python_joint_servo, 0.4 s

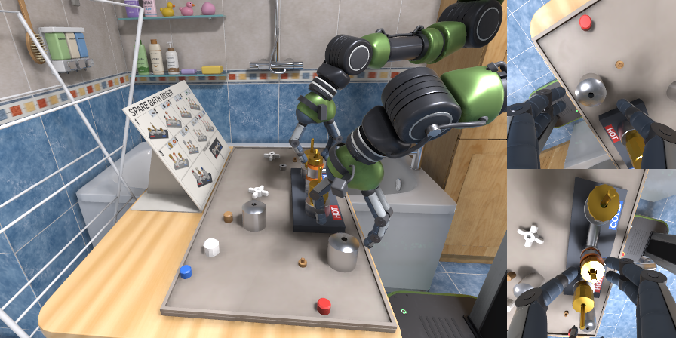R joints -27 10 78 -8 -52 -167, 532 -6 133, -6 -2 -100, -96 -28 6, 39, tips 0 -29 146, 12 28 146, -12 28 147. L joints 6 -3 85 30 -53 130, 495 221 92, 0 0 -100, 85 -53 0, 74, tips 0 46 145, 12 -45 146, -12 -45 147. Torso joints 832. Base. Camera 606 650 406, 11 -90 -43, -99 -11 -3
right.servo_j([-0.466, 0.171, 1.362, -0.136, -0.904, -2.911])
right.gripper.move(0.039)
right.move_thumb(0.000, -0.029, 0.146)
right.move_index(0.012, 0.028, 0.146)
right.move_middle(-0.012, 0.028, 0.147)
left.servo_j([0.107, -0.046, 1.486, 0.527, -0.925, 2.260])
left.gripper.move(0.074)
left.move_thumb(0.000, 0.046, 0.145)
left.move_index(0.012, -0.045, 0.146)
left.move_middle(-0.012, -0.045, 0.147)
torso.move(0.832)
base.move(0.000, 0.000, 0.000)

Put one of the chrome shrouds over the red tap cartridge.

right.servo_j([-0.468, 0.169, 1.363, -0.142, -0.898, -2.909])
right.gripper.move(0.037)
right.move_thumb(0.000, -0.026, 0.146)
right.move_index(0.012, 0.026, 0.146)
right.move_middle(-0.012, 0.025, 0.147)
left.move_middle(-0.012, -0.046, 0.146)
